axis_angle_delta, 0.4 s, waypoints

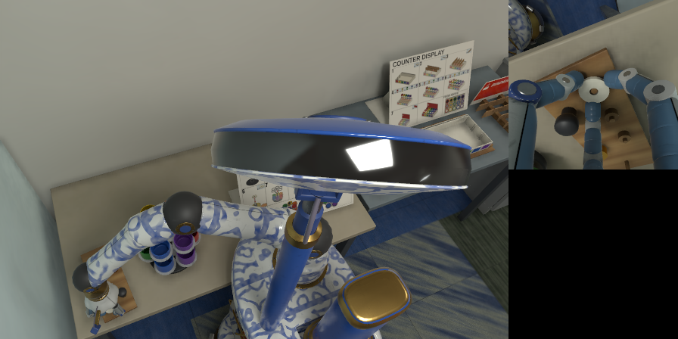R 184 546 24, 0 0 -100, 76 64 0, 27, tips 0 -20 147, 18 10 147, -21 12 147. Base. Camera -292 381 1298, 51 -28 -82, -39 -92 7

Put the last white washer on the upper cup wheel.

position: 0.1 0.0 0.7; gripper: 1.1; thumb: 0.0 0.7 -0.2; index: -0.8 -0.4 -0.3; middle: 0.7 -0.4 -0.3
